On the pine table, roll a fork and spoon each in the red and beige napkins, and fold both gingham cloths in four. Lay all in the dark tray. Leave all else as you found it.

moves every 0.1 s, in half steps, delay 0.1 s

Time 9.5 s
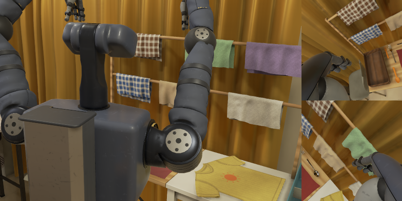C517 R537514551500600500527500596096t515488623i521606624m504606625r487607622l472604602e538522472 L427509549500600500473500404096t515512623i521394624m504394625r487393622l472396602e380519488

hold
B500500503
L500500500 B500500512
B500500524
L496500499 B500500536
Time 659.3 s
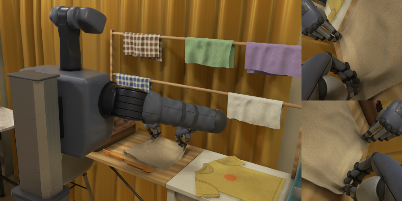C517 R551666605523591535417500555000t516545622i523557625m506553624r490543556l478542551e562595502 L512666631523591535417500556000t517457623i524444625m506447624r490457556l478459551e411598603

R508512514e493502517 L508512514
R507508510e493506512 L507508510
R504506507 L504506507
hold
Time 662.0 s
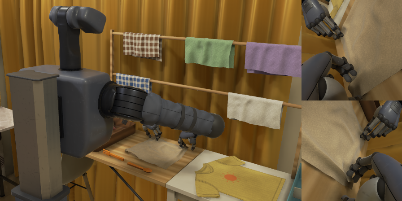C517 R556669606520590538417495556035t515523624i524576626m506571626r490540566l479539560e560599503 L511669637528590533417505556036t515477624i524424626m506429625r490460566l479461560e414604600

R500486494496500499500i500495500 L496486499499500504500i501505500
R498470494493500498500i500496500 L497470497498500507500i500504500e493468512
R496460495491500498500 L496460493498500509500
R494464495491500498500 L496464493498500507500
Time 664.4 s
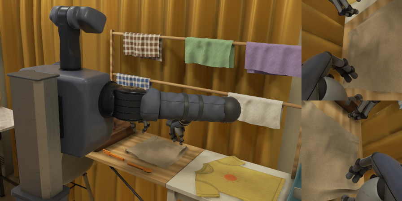C517 R539652584519597511450500587030t515524624i523569625m506569625r490540566l478539560e569579488 L490652617502597523400500506031t515476624i523431626m506430625r490460566l479461560e392574610

R472496469496522507500i500501500m500501500e502496485 L472494471492474500500i500502500
R472498471498522507500t500505500i500499500m500498500r500500499l501500499e500500487 L473498473494476500500t500495499i500504499m500503499l500500499
R474500470497522505500t500502500l501500500 L470502476494476500500t500498500i500501500m500502500l500501500
R471504467496524507500t500505499i500498500l500500499 L470504471491474498500t500495499i500502499m500503499l500500499
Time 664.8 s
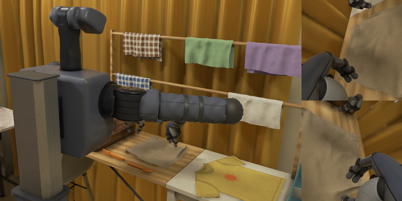C517 R533650577516599506467499594030t515525624i523569625m506570625r490540566l479539560e569579483 L483650611498599517401500486029t515475624i523433626m506431625r490460566l479461560e386575611

R469504467498524507500t500499500i500499500l500501500 L470502469493472498500t500501500i500499500m500500501l500500501
R469504466498524507500l500501500 L468504470493472498500
R469504466498526509500r500500501l500500501 L468506470493472498500m500499500
R469506466500526508500 L468506470493472498500
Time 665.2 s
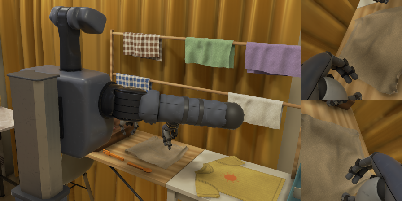C517 R526651569511599502484500599025t515527624i523567625m506568625r490540566l479540559e569582480 L476651604497599511406501466026t515473624i523433625m506432626r490460566l479461560e380579610

R469506466500526506500 L468506470493474498500
R469508466500524506500 L469506472493474498500e486514496
R470506469500522506500 L471506473495476497500e491512497
R475506472500522506500 L475506474495478497500
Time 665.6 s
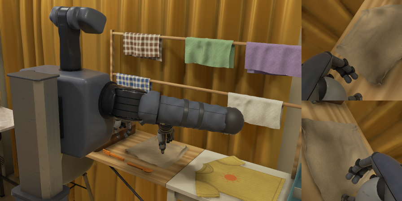C517 R519653562506600500504499600026t515526624i523567625m506568625r490540566l479539560e569586478 L469652597497600505415500447027t515474624i523433625m506432625r490460566l478461560e376584609

R477506473499520504500 L477508478495480497500
R478504477499516504500 L480504483497482497500
R482504482501512504500 L483504486498486499500
R488504487501508502500 L488504489498490499500
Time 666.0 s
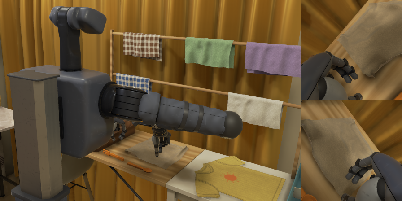C517 R514654556501600500519500598026t515526624i523567625m506567625r490540566l479539560e568589478 L464654592500600501425501434027t515474624i523433625m506432625r490460566l478461560e373587608

R493502492499506502500 L493502492
L496502495500498500500
R498500501500500500500
L500500500
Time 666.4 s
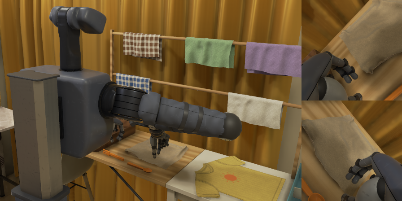C517 R512654554500600500524500597026t515526624i523567625m506567625r490540566l479539560e568591478 L462654590501600500428501430027t515474624i523433625m506432625r490460566l478461560e373589608

hold
Rt500499500i500501500m500501500 Lt500501500m500499500
R496502499500502500500 L498498501t500496500i500502500m500502500l500500499
R489504499500506500500 L494498500t500499500i500501500
R481506499500508500500e496508528 L488498502t500495499i500502499r500500499
